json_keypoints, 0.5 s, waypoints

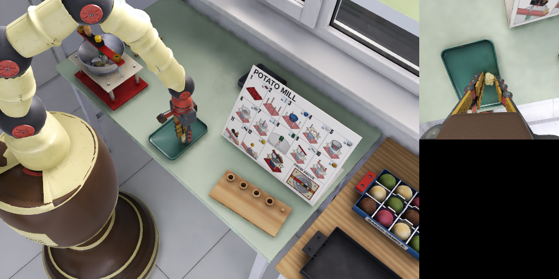R 316 -350 43, 0 1 -100, -58 -81 -1, 28. Base. Camera -389 -692 1254, 50 18 -85, 33 -94 0
{"arm": {"points": [315.5, -351.4, 163.1, 329.4, -330.7, 43.3, 301.6, -369.6, 42.9]}, "base": [0.0, 0.0, 0.000]}

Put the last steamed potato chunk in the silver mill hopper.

{"arm": {"points": [328.4, -294.0, 242.1, 344.0, -274.7, 122.7, 320.8, -311.4, 121.6]}, "base": [0.1, 0.2, 0.000]}
